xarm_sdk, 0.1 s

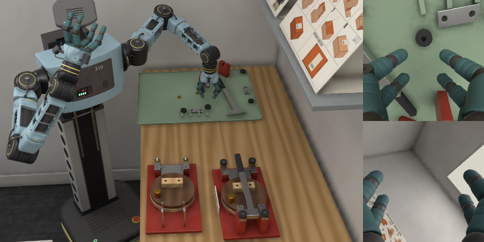R 350 -66 679, -25 61 75, 29 -70 66, 99, tips 19 -58 131, 19 58 131, -19 58 131, -19 -58 131. L 192 543 79, -6 5 -100, -67 -74 0, 39, tips 18 27 131, 19 -27 131, -19 -28 131, -19 27 131. Base. Camera 1540 -517 1282, -65 43 -63, 56 83 0
right.set_servo_cartesian([350.0, -66.2, 679.2, 41.1, 0.2, -157.5])
right.set_gripper_position(757)
right.move_thumb(18.6, -57.8, 130.9)
right.move_index(18.6, 57.9, 131.3)
right.move_middle(-18.6, 57.9, 131.0)
right.move_ring(-18.6, -58.0, 131.1)
left.set_servo_cartesian([191.9, 543.5, 79.3, 179.8, 4.6, -42.5])
left.set_gripper_position(293)
left.move_thumb(18.5, 27.3, 130.7)
left.move_index(18.6, -27.4, 130.9)
left.move_middle(-18.6, -27.6, 131.1)
left.move_ring(-18.6, 27.2, 131.1)
base.move(0.0, 0.0, 0.0)

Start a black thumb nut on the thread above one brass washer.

right.set_servo_cartesian([350.6, -66.3, 679.3, 41.0, 0.3, -157.4])
right.move_thumb(18.6, -58.2, 130.9)
right.move_index(18.6, 57.8, 131.3)
right.move_middle(-18.6, 57.3, 131.2)
left.set_servo_cartesian([191.9, 544.2, 75.2, 180.0, 4.8, -42.5])
left.set_gripper_position(294)
left.move_thumb(18.5, 27.4, 130.7)
left.move_index(18.6, -27.5, 130.9)
left.move_middle(-18.6, -27.7, 131.1)
left.move_ring(-18.6, 27.3, 131.1)
base.move(0.0, 0.1, 0.0)
